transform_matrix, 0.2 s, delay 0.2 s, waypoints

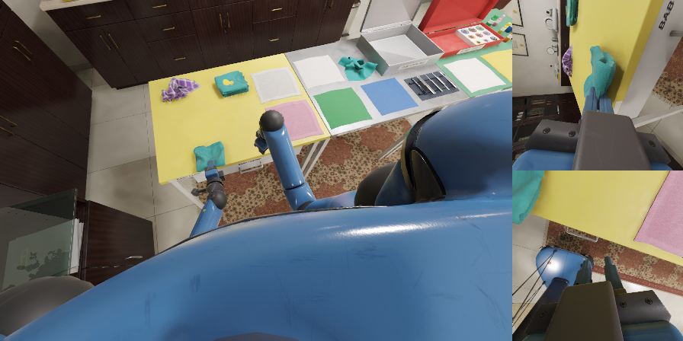R 454 -183 948, 17 0 -98, 48 -87 8, 26. L 495 58 867, 91 -2 -41, -41 0 -91, 7. Base. Camera 62 -18 1647, 40 -13 -91, -31 -95 0
right matrix: 0.861 0.478 0.175 0.454 0.485 -0.874 0.000 -0.183 0.153 0.085 -0.985 0.948; gripper: 0.026
left matrix: -0.017 -0.412 0.911 0.495 -1.000 0.005 -0.016 0.058 0.002 -0.911 -0.412 0.867; gripper: 0.007
base: 0.000 0.000 0.000

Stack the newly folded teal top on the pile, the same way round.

right matrix: 0.860 0.480 0.174 0.454 0.487 -0.873 0.001 -0.183 0.152 0.084 -0.985 0.948
left matrix: -0.016 -0.549 0.836 0.508 -1.000 0.012 -0.011 0.058 -0.004 -0.836 -0.549 0.895; gripper: 0.000
base: 0.001 0.000 0.000
